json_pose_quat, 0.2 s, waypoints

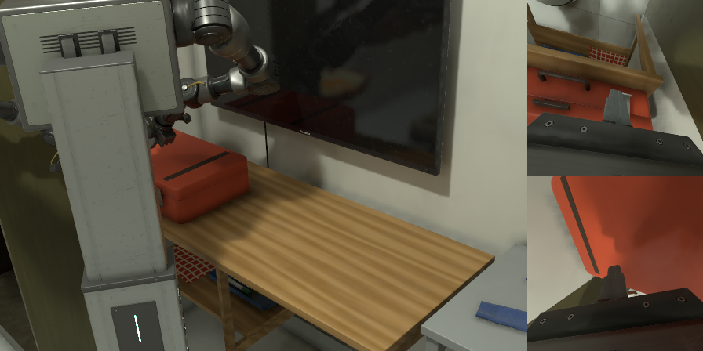R 532 -57 941, 53 37 -76, -62 -44 -65, 0. L 534 143 859, 26 -37 -89, 82 57 0, 0. Base. Camera -1388 -179 1727, 89 -11 -44, -16 -99 -7
{"right": {"position": [0.532, -0.057, 0.941], "rotation": [0.306, -0.833, 0.432, -0.158], "gripper": 0.000}, "left": {"position": [0.534, 0.143, 0.859], "rotation": [0.207, 0.449, 0.863, -0.107], "gripper": 0.000}, "base": [0.000, 0.000, 0.000]}

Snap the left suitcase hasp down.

{"right": {"position": [0.531, -0.059, 0.955], "gripper": 0.040}, "left": {"position": [0.513, 0.141, 0.873], "rotation": [0.213, 0.447, 0.861, -0.113], "gripper": 0.040}}
